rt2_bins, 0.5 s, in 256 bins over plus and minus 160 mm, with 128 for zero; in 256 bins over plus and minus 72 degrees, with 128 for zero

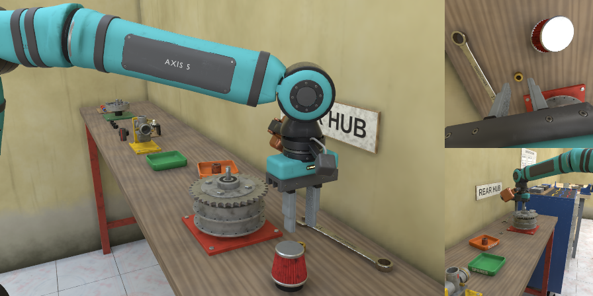R 705 -286 58, 0 0 -100, -99 -15 0, 32. Camera 421 -840 385, 25 92 -30, 96 -27 -3

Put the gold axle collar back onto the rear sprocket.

0 128 128 128 128 128 128 181
